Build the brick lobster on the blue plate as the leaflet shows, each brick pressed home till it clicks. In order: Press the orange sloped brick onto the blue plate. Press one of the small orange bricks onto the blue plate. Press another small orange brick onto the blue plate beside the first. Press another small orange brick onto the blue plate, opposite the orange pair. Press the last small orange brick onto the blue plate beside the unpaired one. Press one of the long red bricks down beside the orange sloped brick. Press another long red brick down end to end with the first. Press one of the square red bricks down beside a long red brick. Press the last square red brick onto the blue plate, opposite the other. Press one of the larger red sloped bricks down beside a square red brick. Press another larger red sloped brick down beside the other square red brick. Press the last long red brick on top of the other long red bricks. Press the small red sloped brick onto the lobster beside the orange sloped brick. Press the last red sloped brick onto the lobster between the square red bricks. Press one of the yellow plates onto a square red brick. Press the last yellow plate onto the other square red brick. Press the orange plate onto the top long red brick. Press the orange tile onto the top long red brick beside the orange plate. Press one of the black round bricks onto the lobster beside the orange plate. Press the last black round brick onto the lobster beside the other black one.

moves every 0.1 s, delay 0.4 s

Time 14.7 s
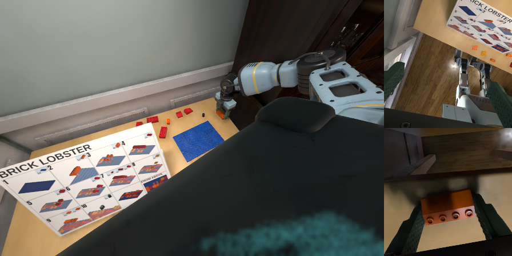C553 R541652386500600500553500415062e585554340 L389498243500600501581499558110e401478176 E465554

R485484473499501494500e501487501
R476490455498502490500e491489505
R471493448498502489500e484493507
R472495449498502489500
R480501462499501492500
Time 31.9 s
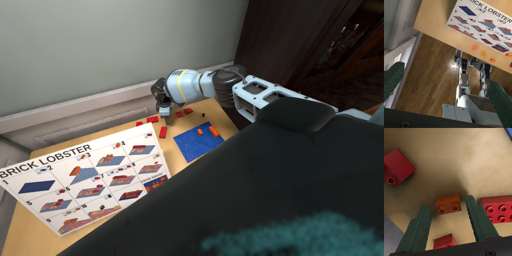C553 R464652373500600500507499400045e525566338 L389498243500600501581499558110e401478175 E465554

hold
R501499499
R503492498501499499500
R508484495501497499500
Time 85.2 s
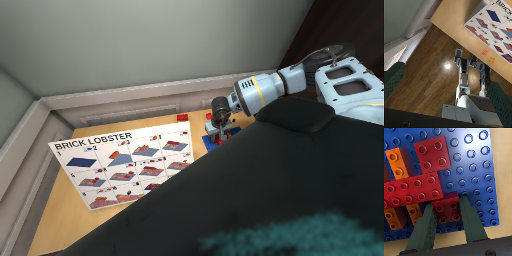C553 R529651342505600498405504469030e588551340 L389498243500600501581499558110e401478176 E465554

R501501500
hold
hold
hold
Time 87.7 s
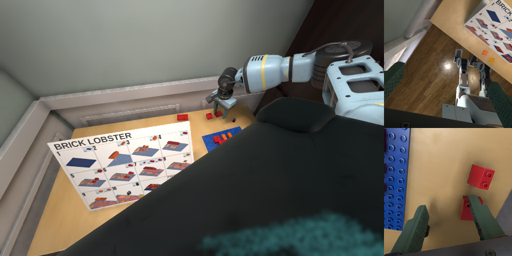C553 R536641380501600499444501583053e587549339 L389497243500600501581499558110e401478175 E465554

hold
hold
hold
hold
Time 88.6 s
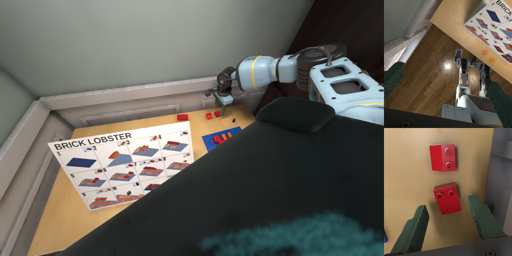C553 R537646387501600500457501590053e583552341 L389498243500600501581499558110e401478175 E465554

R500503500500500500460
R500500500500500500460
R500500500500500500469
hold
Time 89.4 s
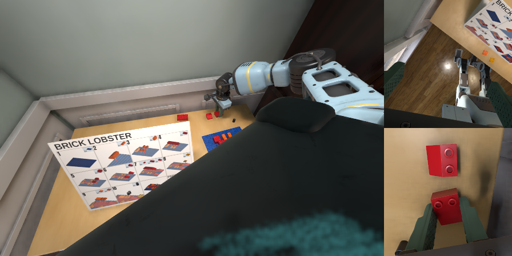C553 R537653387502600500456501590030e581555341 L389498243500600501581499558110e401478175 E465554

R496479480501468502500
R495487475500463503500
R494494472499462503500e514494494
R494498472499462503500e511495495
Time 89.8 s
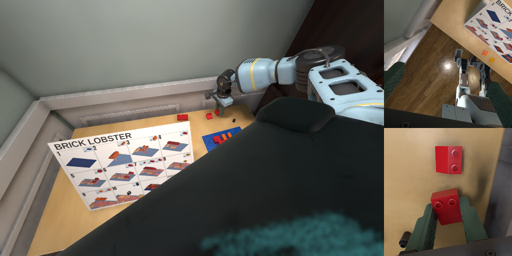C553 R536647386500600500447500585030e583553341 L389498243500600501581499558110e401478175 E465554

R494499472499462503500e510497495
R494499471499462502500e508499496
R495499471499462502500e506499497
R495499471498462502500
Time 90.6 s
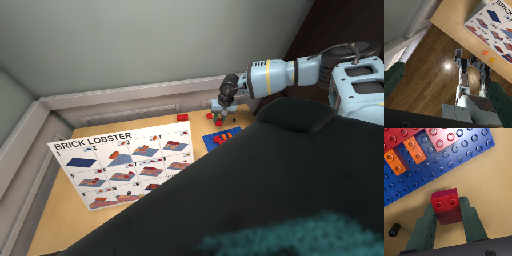C553 R532641362495600494401494489030e595548336 L389497243500600501581499558110e401478176 E465554

R496499472497462500500e493498504
R496499472497462500500e490498505
R496499472497462499500e490500505
R496499473497463498500e488501506
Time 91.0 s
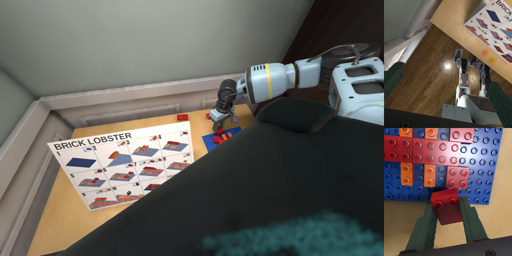C553 R530640349499599487423491437030e595548336 L389497243500600501581499558110e401478175 E465554

R497500471497462498500e485501507
R496499471498462498500e483499508
R496499471498465498500
R496504474499475498500
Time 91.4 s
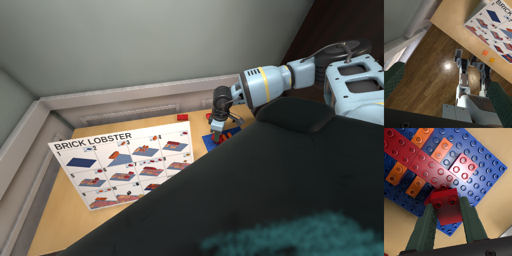C553 R528640336509598484476487404030e590548338 L389498243500600501581499558110e401478176 E465554

R497509480499487499500
R499507490
hold
R500500499500500500500
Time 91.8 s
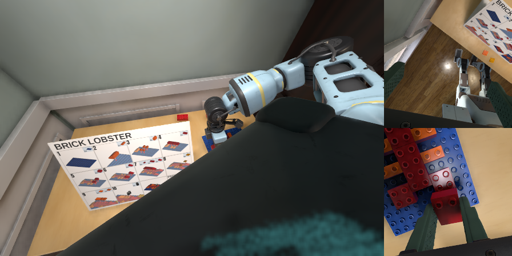C553 R527640324518598488522484404030e584548341 L389498243500600501581499558110e401478176 E465554

hold
R499502500
R499510500
R498518500
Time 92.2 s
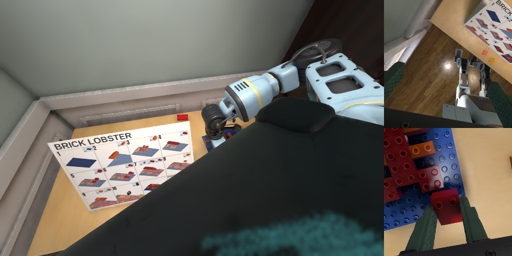C553 R526642321519597489529483406030e581550342 L389497243500600501581499558110e401478175 E465554

R498517501
R500510501
R502504501
R504500500500499501500
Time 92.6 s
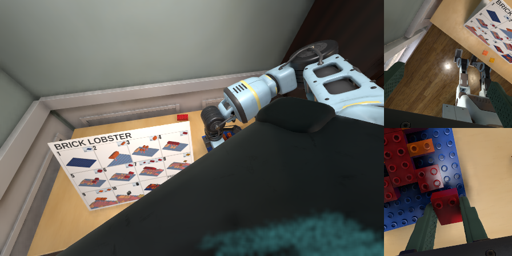C553 R526645320520597489529483406030e580551342 L389498243500600501581499558110e401478176 E465554

R503499499
R502500497501499501500
R502503497503499504500
R502506498505499509500
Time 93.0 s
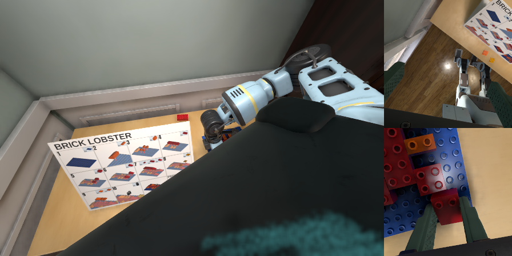C553 R526649321519597489529483406030e578553342 L389498243500600501581499558110e401478175 E465554

R502511499507500512500
R502516500507500511500
R502515500503500506500
hold
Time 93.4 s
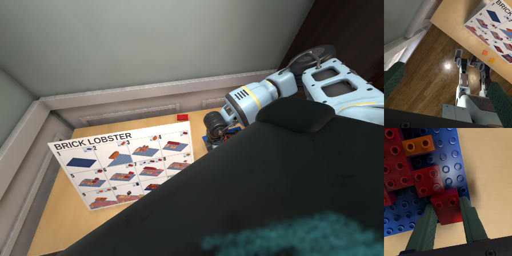C553 R527649320515599492532488406030e581553341 L389498243500600501581499558110e401478175 E465554

R501507500e502507498
R501502500
R501500500
hold
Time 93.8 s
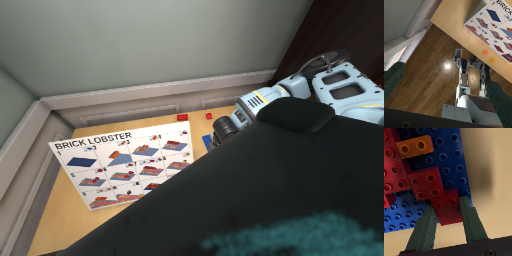C553 R527651320501600500532500405030e589555339 L389498243500600501581499558110e401478176 E465554

hold
R501500500500500500500
hold
R500500500
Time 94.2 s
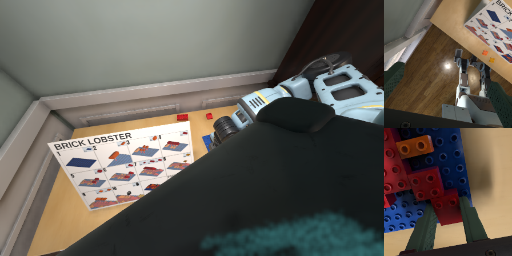C553 R527651320501600500532500405030e590556337 L389498243500600501581499558110e401478175 E465554

hold
hold
R499500500
hold
R499501500
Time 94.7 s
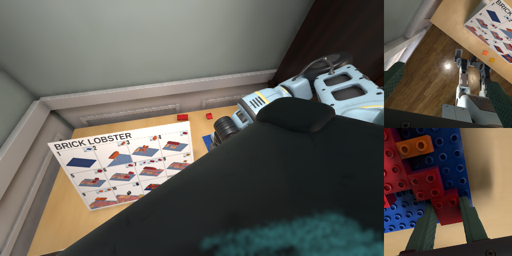C553 R527651320501600500532500405030e590556337 L389498243500600501581499558110e401478175 E465554

hold
hold
R500501500500500500512
hold
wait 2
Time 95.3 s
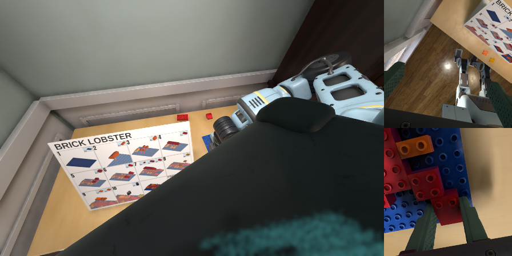C553 R527651320501600500532500405030e590556337 L389498243500600501581499558110e401478176 E465554

R500498500
R500489500
R499479501500501500511
R496468506499509500500
R490462515500519500500
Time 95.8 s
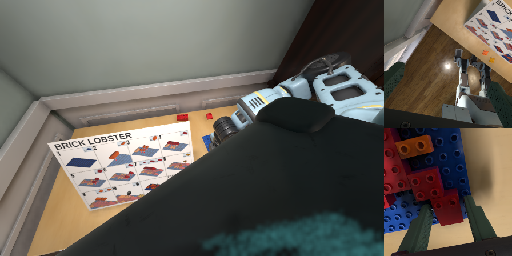C553 R527651320501600500532500405042e590556337 L389498243500600501581499558110e401478176 E465554

R480474529500527500500e490489506
R470492543500533500500e474494513
R463503548500535500500
R460507546500536500500
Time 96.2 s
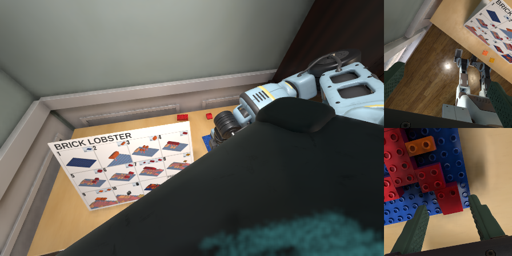C553 R526642321501600500527500404053e593552336 L389498243500600501581499558110e401478175 E465554

R454508540500535500500
R449508532500532500500
R443509521500520501500
R440509513501508501500e441509504
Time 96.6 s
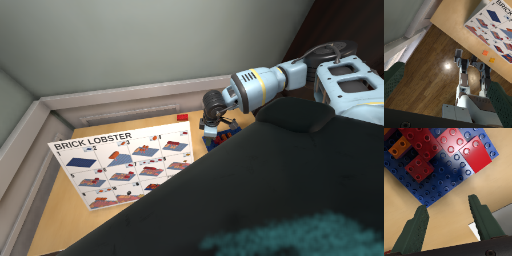C553 R514636337501600500481500402053e584550341 L389498243500600501581499558110e401478175 E465554

R441508507
R443507505501500500500
R460511502
R477513501
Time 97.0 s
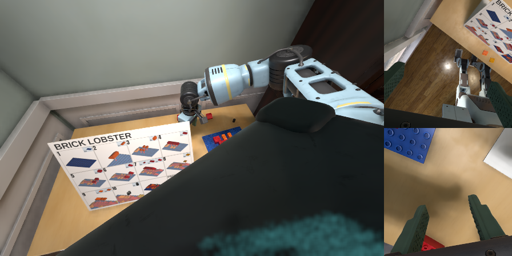C553 R492640351501600499441500420053e562555345 L389497243500600501581499558110e401478175 E465554

R492509501
hold
hold
hold
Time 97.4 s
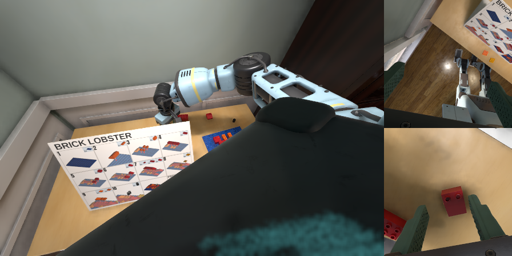C553 R470644354501600499439500421053e539559343 L389498243500600501581499558110e401478176 E465554

hold
hold
hold
hold
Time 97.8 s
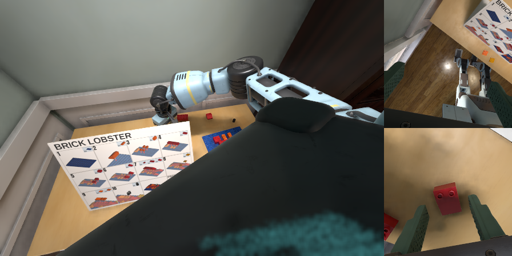C553 R467646354501600500439501421053e537561342 L389497243500600501581499558110e401478175 E465554

hold
R500507500500499500492
R500513500
R500515500
R500513501
R500508500
R501503500500500500460
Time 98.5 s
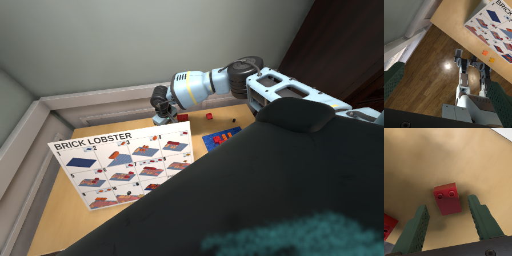C553 R467647354501600500440501420045e537561342 L389498243500600501581499558110e401478176 E465554

R500500500500500500460
R500500500500500500469
hold
R501499500
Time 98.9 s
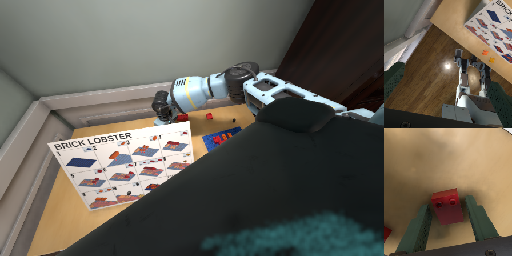C553 R468652354501600500440501420045e535564341 L389498243500600501581499558110e401478175 E465554

R504491499499498500500
R511482497499495500500
R527483494497486499500
R542488490495476499500
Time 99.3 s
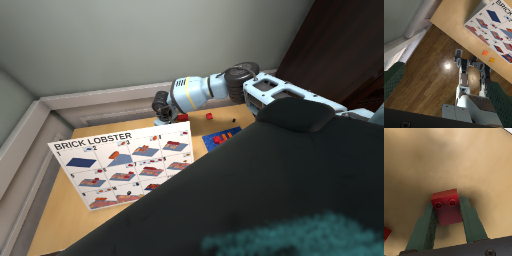C553 R468653354501600500440501420030e535564341 L389498243500600501581499558110e401478175 E465554

R550492488493471498500
R551492488493470497500
R551493488494470496500e536487501
R551492489495470495500
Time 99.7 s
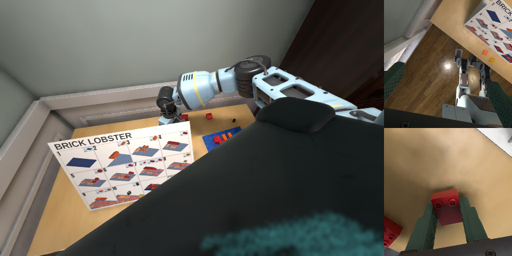C553 R479646351502600496458497409030e547559344 L389498243500600501581499558110e401478176 E465554

R552492489495470495500
R550494490495472495500
R538500493497481496500
R524505495499490497500
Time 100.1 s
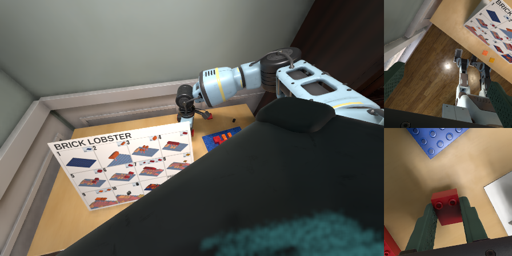C553 R498643347509599490496490401030e560556345 L389498243500600501581499558110e401478175 E465554

R512505497
hold
hold
hold
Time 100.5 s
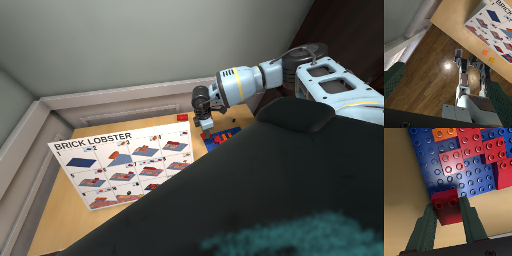C553 R517642343519598489529484406030e574552343 L389498243500600501581499558110e401478176 E465554

R500510501
R501519502499501501500
R501518502
R500510501
R501504501
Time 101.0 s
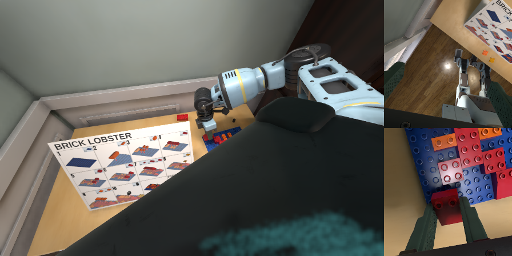C553 R519642343520597490530484406030e576553343 L389498243500600501581499558110e401478176 E465554

R504500500
R504500499
R502500497501499500500
R502502497503499505500
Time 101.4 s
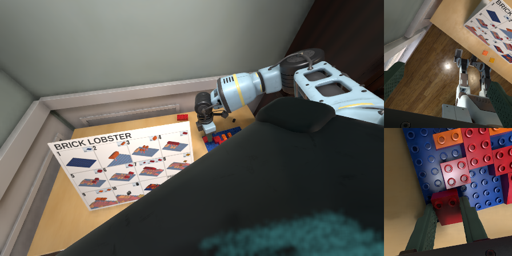C553 R519649343519598488530483406030e575556343 L389498243500600501581499558110e401478175 E465554

R502506498505500510500
R502512499507500511500
R502516499507500510500e513503495
R502516499504500505500
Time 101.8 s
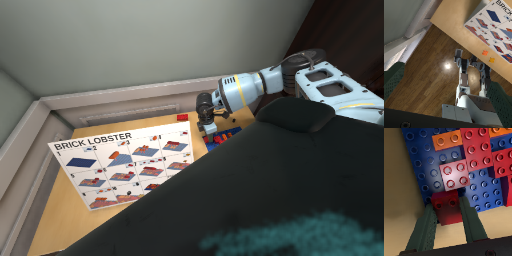C553 R520649343519598489530484406030e576556342 L389498243500600501581499558110e401478175 E465554

hold
R501508500499500500500
R501503500
R501502500
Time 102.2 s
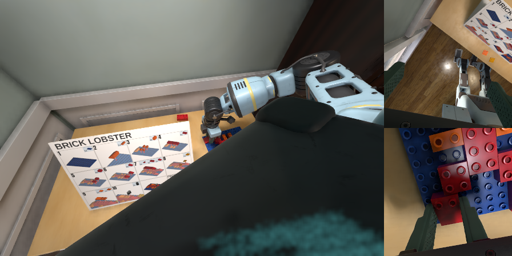C553 R520651343502600499532499405030e584556340 L389498243500600501581499558110e401478176 E465554

R501501500
hold
hold
R500501500499500500512
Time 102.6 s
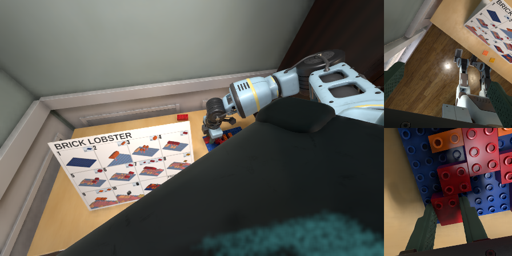C553 R521651342501600500532500405030e586555339 L389498243500600501581499558110e401478176 E465554

hold
hold
hold
R500499500
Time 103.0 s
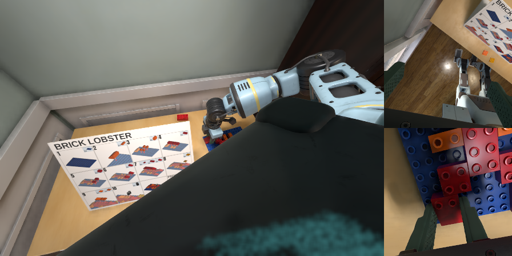C553 R521651342501600500532500405033e586555339 L389497243500600501581499558110e401478176 E465554

R500491500
R500480500500499500500
R498468502500492500500
R494462506500483500540
R481472520500473500540
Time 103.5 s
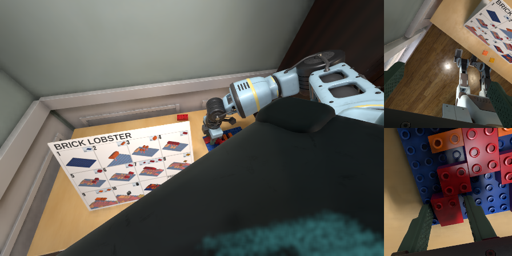C553 R521651342501600499532499405042e586555339 L389497243500600501581499558110e401478175 E465554

R469488532500466500534e470494512
R462501539500462500500e459499514
R460509542500461500500e453503513
R461514541500461500500e451508510
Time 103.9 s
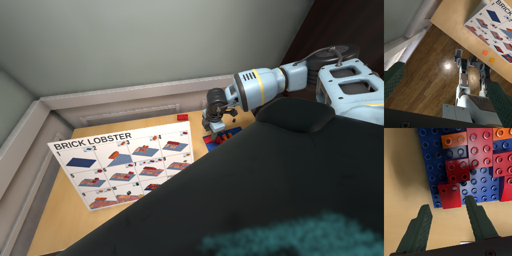C553 R518637345501600500548499413059e586549340 L389497243500600501581499558110e401478176 E465554

R461513540500461500500
R463512538500463501500
R466512536500468501500
R476514527500479500500
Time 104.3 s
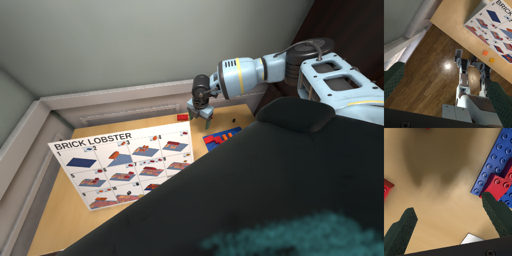C553 R504637359501600499584499446086e572550344 L389498243500600501581499558110e401478175 E465554

R486515515501490500500
R495510507501497500500
R499503502
R500501500
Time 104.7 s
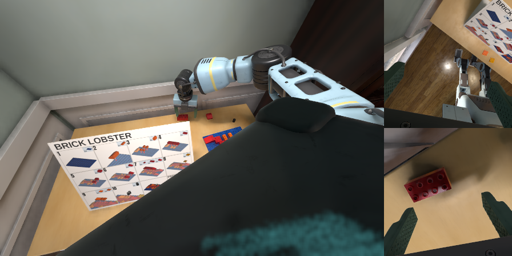C553 R487643378500600499600500500086e547557345 L389497243500600501581499558110e401478175 E465554

hold
R500501500500500500492
R500505500
R500511500500499500500
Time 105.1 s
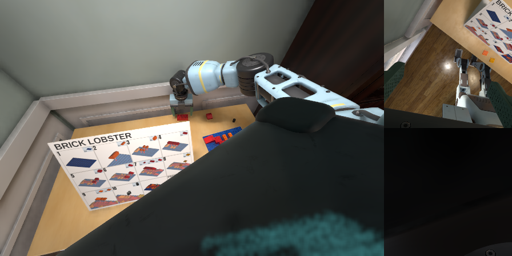C553 R484646380501600499600499505086e544559344 L389497243500600501581499558110e401478175 E465554

R500514500
R500514501
R500509500
R500503500500500500460
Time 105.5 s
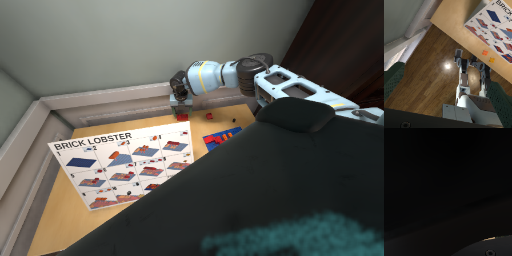C553 R484647380501600499600499505078e543560344 L389498243500600501581499558110e401478176 E465554

R500501500500500500460
R500501500500500500460
R500500500500500500490
R500499500500500500490
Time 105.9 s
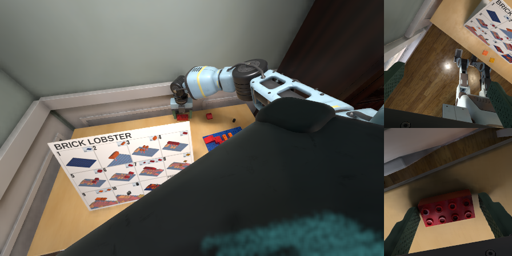C553 R484653380501600499600499506078e542563343 L389498243500600501581499558110e401478175 E465554

R503491498500500500490
R507481495500499500500
R522480487499497501500
R539486476498496501500
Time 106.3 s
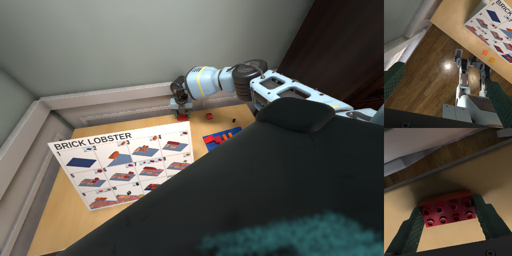C553 R484653380501600499600499506062e541563343 L389498243500600501581499558110e401478176 E465554

R551491469497495502500e562483500
R554493466496493502500
R555493465496493502500
R557494463496493502500
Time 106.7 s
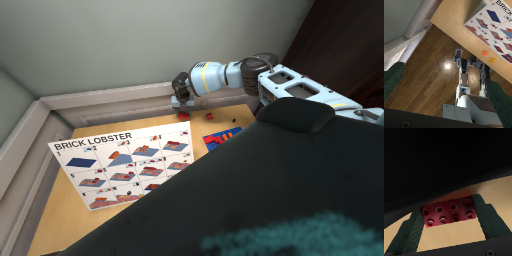C553 R491646376500600498600500509062e557557345 L389498243500600501581499558110e401478176 E465554

R557493464496493502500
R557493464495492501500
R556494464496493501500
R554494465496494501500
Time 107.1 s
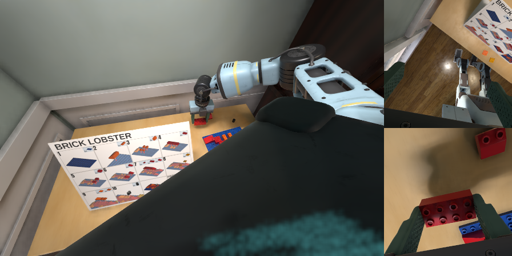C553 R511643364497600494598504517062e576553343 L389498243500600501581499558110e401478176 E465554

R542501473497495500500
R525511484
R511512494
R503505499
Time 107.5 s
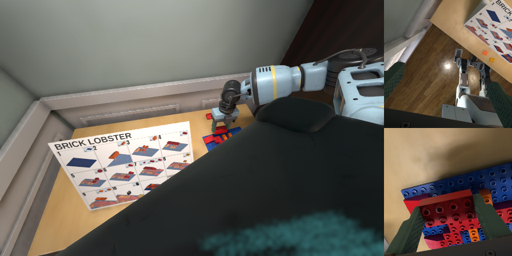C553 R538640346495599488596508528062e607549327 L389498243500600501581499558110e401478176 E465554

hold
R500500500
hold
R500503500499500500500
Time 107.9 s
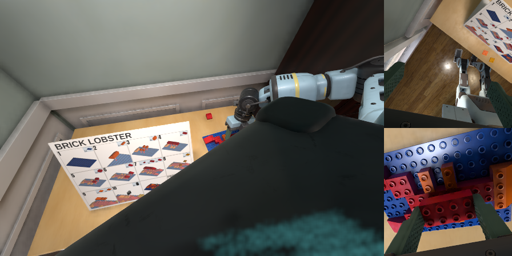C553 R548643340496599485595509531062e612549323 L389498243500600501581499558110e401478176 E465554

R500507499
R499507499
R497503499
R497500498
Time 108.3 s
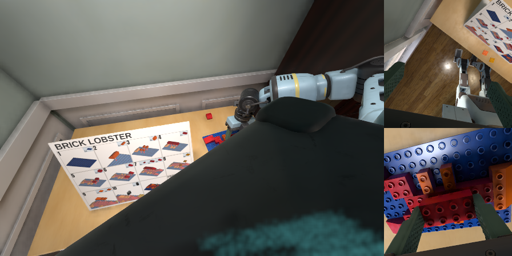C553 R548643340496599485595509531062e612549323 L389498243500600501581499558110e401478176 E465554

R499500496500501500500
R500501496502501500500
R500504497506501498500
R500509498509500497500
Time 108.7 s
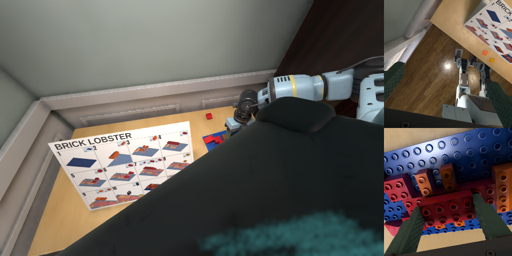C553 R548645339496599484595509531062e611549324 L389498243500600501581499558110e401478176 E465554

R500515499509500497500
R500515499506500498500
hold
R501509499
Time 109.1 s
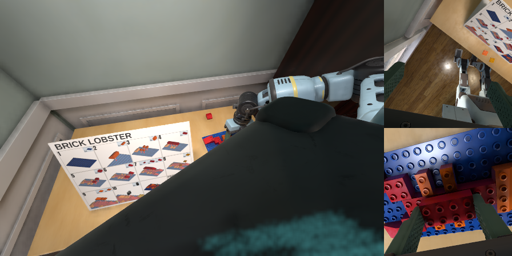C553 R547645338497599489595506531062e611550324 L389498243500600501581499558110e401478176 E465554

R501504499
R501502499
hold
hold
